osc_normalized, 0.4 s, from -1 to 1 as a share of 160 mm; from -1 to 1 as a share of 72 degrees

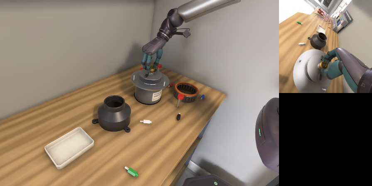R 605 -32 167, 0 0 -100, 35 94 0, 20, tips 13 28 124, 24 64 125, 6 62 125, -10 40 60, -21 39 54. Base. Camera 307 546 483, 42 -70 -58, -82 -56 8

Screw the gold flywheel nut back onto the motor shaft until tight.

[-0.003, -0.004, -0.007, -0.003, 0.007, -0.602, 0.90, 0.000, 0.000, 0.000, 0.000, 0.000, 0.000, 0.000, 0.000, 0.000, 0.001, 0.007, -0.018, -0.003, 0.009, -0.012, 0.000, 0.000, 0.000]
